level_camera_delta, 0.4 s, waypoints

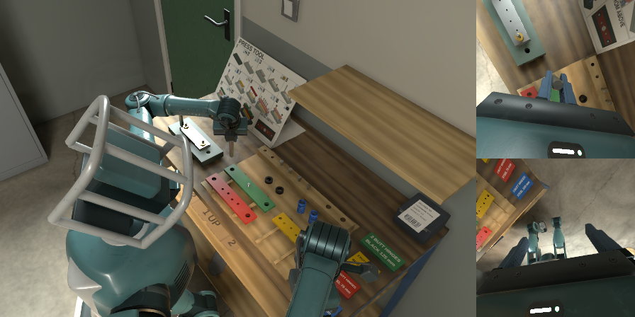R 137 718 322, 0 100 0, 14 0 -99, 110. L -23 899 994, 1 91 41, 100 0 -2, 15. Base. Camera 1055, 0 71 70, 100 0 0

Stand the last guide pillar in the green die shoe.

R500500500 L429511551500489501492 B500500500
